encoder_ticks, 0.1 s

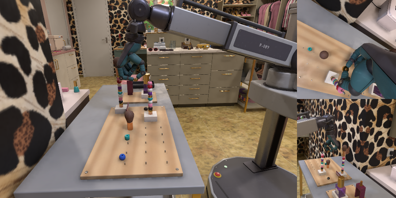R joints 1 105 197 -5 -95 24, 721 0 160, -40 18 -90, 81 -39 -44, 0, tips 18 33 105, 19 58 103, 7 33 71, -8 29 65, -18 31 58. Torso joints 525. Base. Camera 808 599 316, -20 -91 -35, -98 22 -2
2056,3243,197,1993,967,2317,0,18,33,105,19,58,103,7,33,71,-8,29,65,-18,31,58,525,0,0,2048

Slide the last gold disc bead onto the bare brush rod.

2069,3267,172,1995,942,2301,0,18,35,103,20,55,102,7,33,71,-9,29,64,-17,31,59,525,0,0,2048
